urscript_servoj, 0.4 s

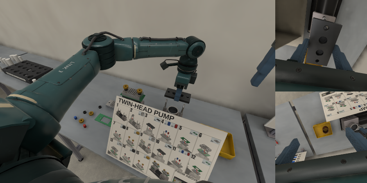R joints 135 35 -104 99 -52 98 -118, 394 -137 477, 0 0 -100, 0 100 0, 110. L joints 95 17 -95 71 96 -89 -33, 544 71 259, -1 1 -100, 100 6 -1, 56. Torso joints 454. Base. Head 29 40. Camera 104 40 612, 67 37 -64, 48 -88 0
servoj([2.3574, 0.6078, -1.8138, 1.7275, -0.9109, 1.7017, -2.0584]) # right
rq_move(0) # right
servoj([1.6604, 0.2958, -1.6592, 1.2379, 1.6740, -1.5484, -0.5754]) # left
rq_move(126) # left
set_torso([0.454])
set_base([0.000, 0.000, 0.0000])
set_head([0.4984, 0.6999])

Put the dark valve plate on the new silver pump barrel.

servoj([2.3580, 0.6076, -1.8132, 1.7266, -0.9099, 1.7025, -2.0585]) # right
servoj([1.6287, 0.2964, -1.6955, 1.2407, 1.6580, -1.4917, -0.5749]) # left
rq_move(149) # left
set_base([0.000, 0.000, -0.0002])
